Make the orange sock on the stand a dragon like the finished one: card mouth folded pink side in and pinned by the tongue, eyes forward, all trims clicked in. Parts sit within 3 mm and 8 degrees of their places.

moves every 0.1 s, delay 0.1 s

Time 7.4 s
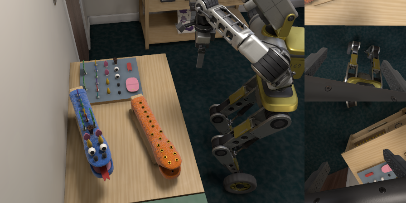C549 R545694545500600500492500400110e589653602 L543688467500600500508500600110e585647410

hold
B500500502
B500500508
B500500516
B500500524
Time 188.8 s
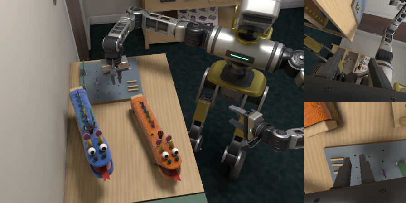C549 R457741484501600500404500473018e479699552 L576728427444531577483405525056e676716403

R464520535501504500500
R464520534501504500500
R465520534500504500500
R467518532500503501500
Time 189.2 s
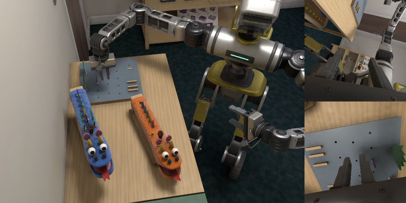C549 R441750500501600500402501479018e483698558 L576728427444531577482405525056e676716403

R473514526500502501500e500503502
R480511519500502501500
R489506510
hold
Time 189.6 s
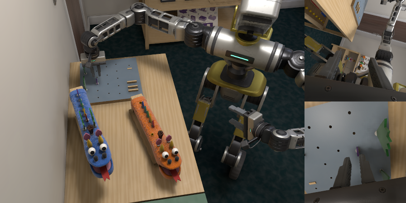C549 R429756512500600500401500483018e484699559 L576728427444531577482405525056e676716403

R500500500
hold
R500502500
R501515499
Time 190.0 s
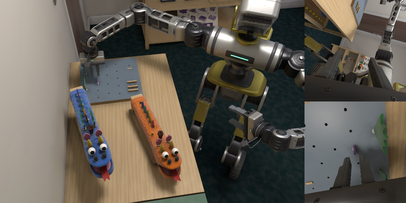C549 R428757513500600500401500483018e484699559 L576728427444531577483405525056e676716403

R501528499
R500531499
R500526500
R501515500
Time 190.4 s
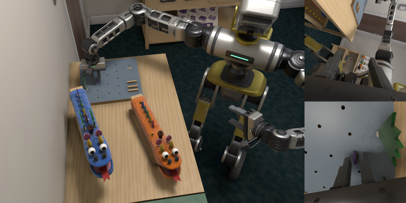C549 R428768513500600500401500483018e483699558 L576728427444531577482405525056e676716403

R500505500
hold
hold
R500500500500501500482
hold
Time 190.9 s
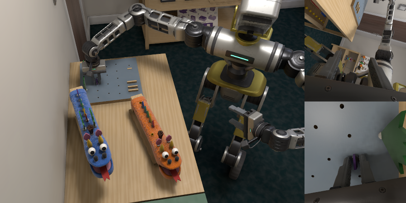C549 R428771513500600500401500483018e483699557 L576728427444531577482405525056e676716403

hold
hold
R500498500
R500491500
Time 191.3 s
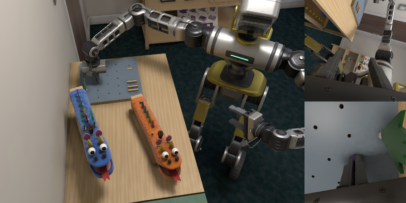C549 R428771513500600500401500484003e483699557 L576728427444531577482405525056e676716403

R502483498
R510477491500499500500
R520474482500498500500
R528474475500497500500
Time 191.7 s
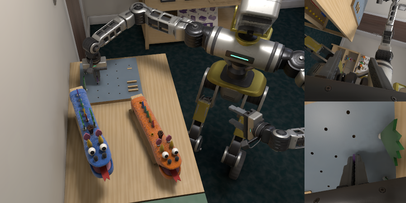C549 R431762510500600500401500483003e483698559 L576728427444531577482405525056e676716403

R533475470500496499500
R535476468500496499500
R535477467500496500500
R536478467500495500500
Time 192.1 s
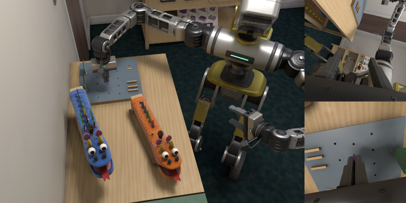C549 R446751496500600500403500478003e483698559 L576728427444531577482405525056e676716403

R536480467500495499500
R537483466500495499500
R537486466500495499500
R538488465500496500500e489499473
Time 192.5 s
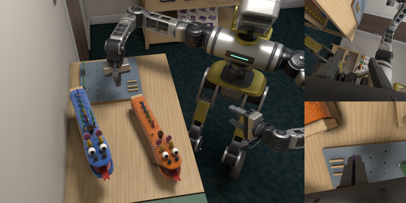C549 R462743481500600500405500470003e480699552 L576728427444531577482405525056e676716403

R538490465500496500500e489496469 Le501497500
R538491466500496500500e490496467
R535491467500496500500e492496465
R529494473500497499500
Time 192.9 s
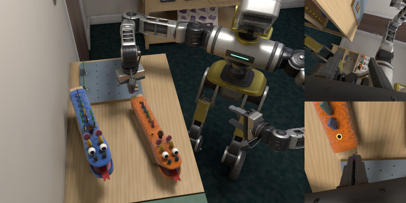C549 R478738466499600501407500464003e475698538 L576728427444531577482405525056e676716403

R521495481
R511497490499499500500
hold
hold
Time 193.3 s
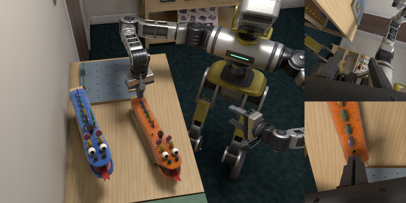C549 R485737459500600500408500462003e473696528 L576728427444531577483405525056e676716403

hold
R501511501
R501521501
R500520501
R500516500500499499500
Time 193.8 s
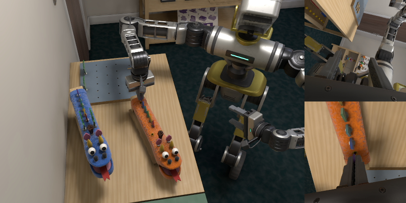C549 R486741459500600500408500462003e473698529 L576728427444531577483405525056e676716403

R500517500
R500518500
R500515500
R500514501
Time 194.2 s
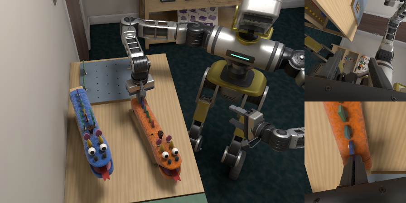C549 R486746459500600500408499461003e473699530 L576727428444530577483405525056e676716403

R500507501
R500500501
R500498500
hold
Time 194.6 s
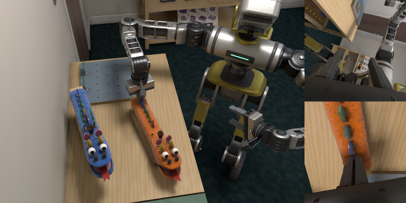C549 R486746459500600500408500461003e473699530 L576728427444530577482405525056e676716403

hold
hold
R500500500500500500513
R500501500
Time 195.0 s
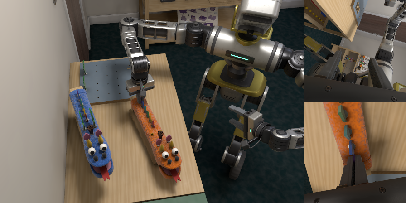C549 R486746459500600500408500461003e473699530 L576728427444531577482405525056e676716403

hold
R500498500
R500487501
R499475501
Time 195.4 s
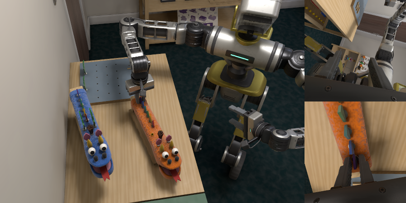C549 R486745459500600500408500461016e473699530 L576728427444531577482405525056e676716403

R497465504500501500500
R494461509
R484471521501502500500
R473486532501503500500
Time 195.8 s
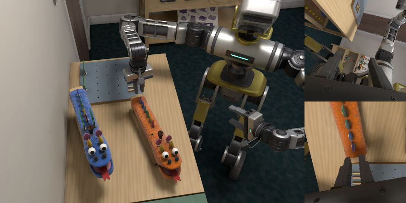C549 R484730462500600500407500462016e473696530 L576728427444530577483405525056e676716403

R464499533500504500500
R460508529500504500500
R457513524500504500500
R456514522500504500500
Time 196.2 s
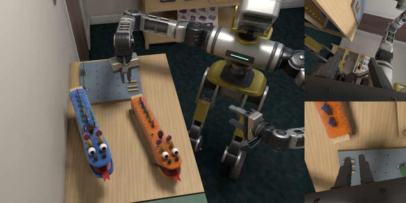C549 R468730476500600500405500468016e476697543 L576728427444530577483405525056e676716403

R455515521500504500500
R455515520500505500500
R456515520500505501500
R456515521500504501500
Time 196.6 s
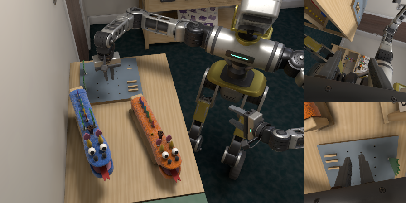C549 R448737486501600500403501474016e478698549 L576728427444531577482405525056e676716403

R455515521500504500500
R455514520500504500500
R457514518500504501500
R460513517500503501500
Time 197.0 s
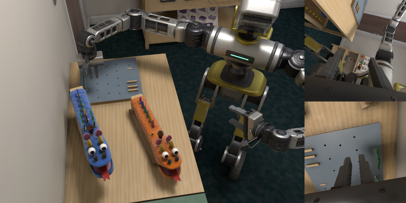C549 R429743495501600500402501480016e478699548 L576728427444531577482405525056e676716403

R467511515500502501500
R475508510
R487504504500501501500
hold
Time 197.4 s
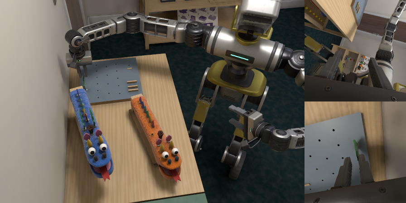C549 R416748502501600500401501483016e476699542 L576728427444531577482405525056e676716403

hold
R500500500
R500502500
R500511500
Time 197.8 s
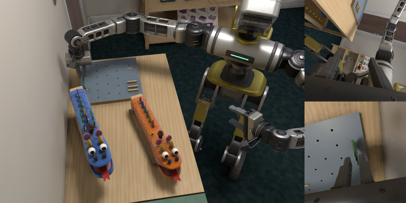C549 R416748502500600500401500484016e475699541 L576728427444531577482405525056e676716403

R500522500
R500531500
R500534500
R500529499
